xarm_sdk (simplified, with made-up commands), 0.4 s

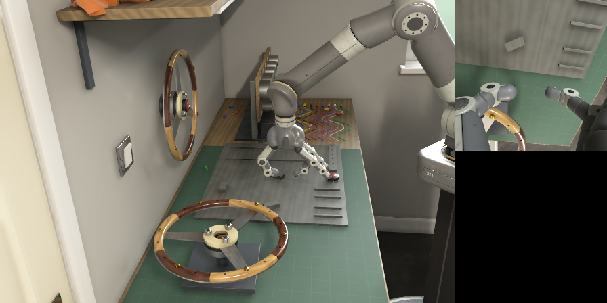R 431 -355 163, -1 1 -100, -77 64 1, 44, tips 0 -35 158, 30 124 157, 0 33 160, -30 124 157. Base. Camera 1310 634 879, -50 -75 -43, -81 58 -6
arm.set_servo_cartesian([431.3, -355.4, 163.3, 179.4, -0.1, -129.8])
arm.set_gripper_position(246)
arm.move_thumb(0.0, -34.8, 157.9)
arm.move_index(30.3, 124.2, 157.0)
arm.move_middle(0.0, 32.6, 160.3)
arm.move_ring(-30.3, 124.4, 156.7)
base.move(0.0, 0.0, 0.0)

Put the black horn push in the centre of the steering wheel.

arm.set_servo_cartesian([317.7, -382.8, 150.9, 179.2, -0.1, -126.4])
arm.set_gripper_position(249)
arm.move_thumb(0.0, -35.1, 158.2)
arm.move_index(30.3, 123.8, 157.5)
arm.move_middle(0.0, 32.2, 160.2)
arm.move_ring(-30.3, 124.0, 156.9)
